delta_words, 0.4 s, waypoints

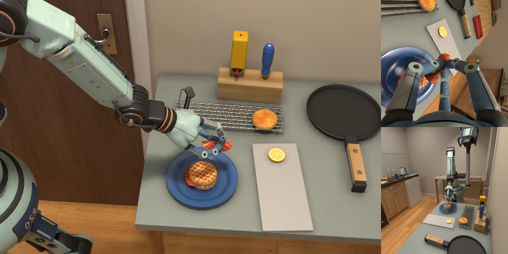R 71 904 715, 78 62 8, 40 -39 -83, 3, tips 0 -10 145, 7 4 144, -8 5 144. Base. Camera 1039, 0 76 65, 100 0 0

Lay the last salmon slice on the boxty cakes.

R left 41 down 22 away 10 tipleft 1 close 3t500507496i492496496m509495495
